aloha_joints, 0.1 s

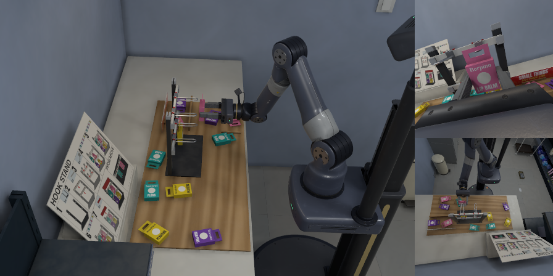R joints 49 48 109 129 75 18, 517 -271 215, 100 -1 1, -1 -100 0, 55. Torso joints 554. Base. Camera 498 1147 1277, 0 -76 -65, -100 -2 3
[0.858, 0.840, 1.895, 2.250, 1.313, 0.314, 0.50, 0.554, 0.000, 0.000, 0.000]

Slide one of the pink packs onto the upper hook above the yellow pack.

[0.831, 0.844, 1.869, 2.270, 1.291, 0.325, 0.48, 0.554, 0.000, 0.000, 0.000]
